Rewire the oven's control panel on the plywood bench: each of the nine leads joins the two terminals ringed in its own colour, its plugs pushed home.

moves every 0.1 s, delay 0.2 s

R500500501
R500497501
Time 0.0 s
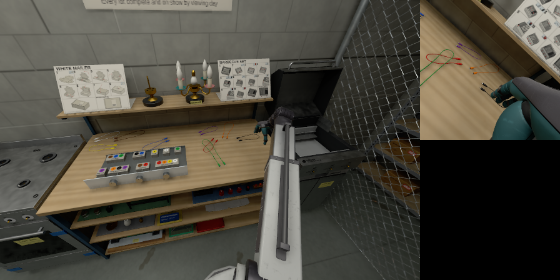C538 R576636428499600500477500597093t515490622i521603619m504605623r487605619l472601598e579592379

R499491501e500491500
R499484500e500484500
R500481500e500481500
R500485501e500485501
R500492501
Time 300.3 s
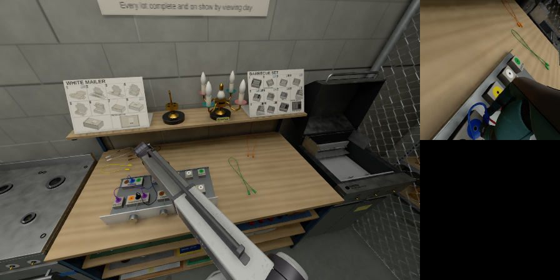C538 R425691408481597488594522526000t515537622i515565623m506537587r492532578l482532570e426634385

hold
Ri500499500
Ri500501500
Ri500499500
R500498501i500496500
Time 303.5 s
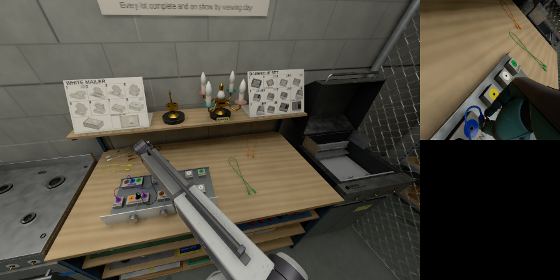C538 R425687408481597488594522526000t516542624i515565622m506538588r492532578l482532570e426630385

R502494498t499489498i500496499
R505483492t499486499i500497500
R507483487
R509495484i500501500
R507503487
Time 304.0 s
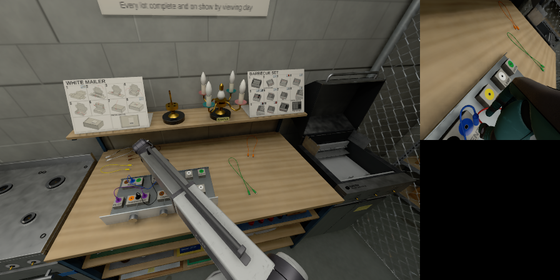C538 R425685405481597488594522526002t515533622i515565622m506537587r492532578l482532570e426629382

R504503494
hold
hold
R499506505500497500500
R498512509501494500500
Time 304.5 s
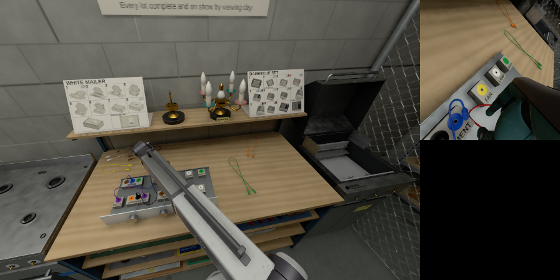C538 R428683401481597488594522526007t515529622i515566623m506537587r492532578l482532570e429627378

R497514511502494500500
R497513511502494500500
R497510509
R497507508
R497505507
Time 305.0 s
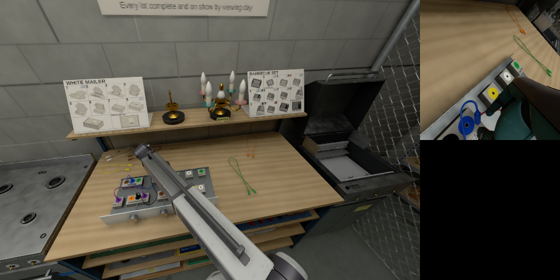C538 R426689405482598488591521535007t515529622i515566623m506537587r492532578l482532570e428631380

R498503505
R499502503
R500501502
hold
hold
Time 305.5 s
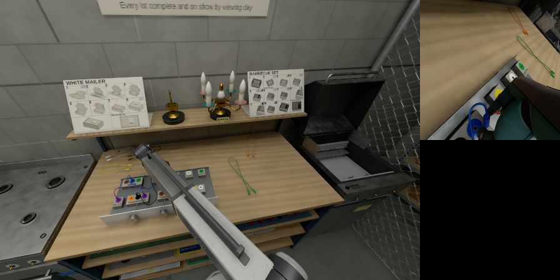C538 R425691408482598488591521535007t515529622i515566623m506537587r492532578l482532570e427634382

Rt500502500i500498500
Rt500505500i501495499
hold
Rt500504500
Rt500504500i500502500
Ri499504501
Rt500504500
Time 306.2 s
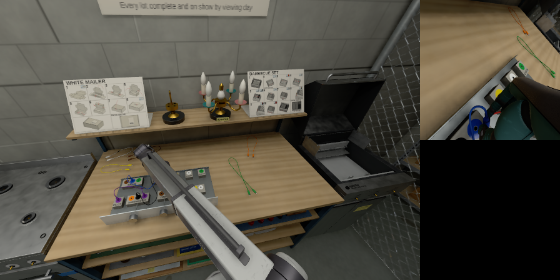C538 R425691408482598488591521535000t515534622i516561622m506537587r492532578l482532570e427634382

Rt499504500
Rt500504500i500498500
Rt500504500i501496499
Rt500504500i501495499
Rt500503499i500497500
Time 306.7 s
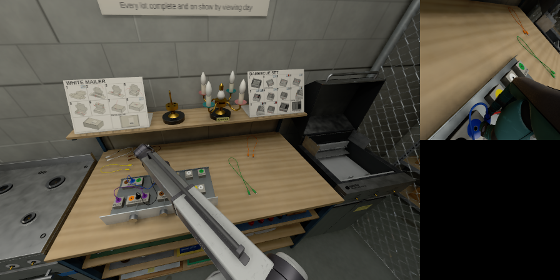C538 R425691408482598488591521535000t515539622i515565623m506537587r492532578l482532570e427634382

Rt501508496i501494499m500498497r500499497l501500499
Rt501512494i501489498m500498496r500499496l501499496
Rm500498496l502499496
R501498501i501489497m500498496r500499496l502499496
R501497501t502512495m500498496r500499496l501499496
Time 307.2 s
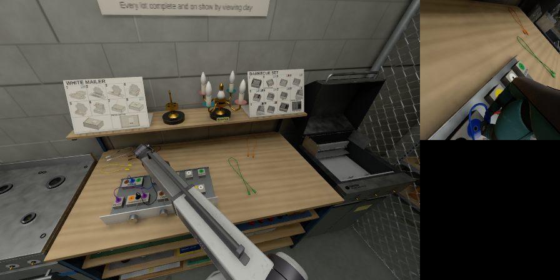C538 R425691408482598488591521535000t515540621i516562622m506536585r492531576l482532567e427634382

R501495500m500498496r500499496l501499496
R501493500m500498496r500499496l501499496
R501492501t501512496m500499496r500499496l501500496
R501492501m500499496r500499496
R501494501m501499496r500499496
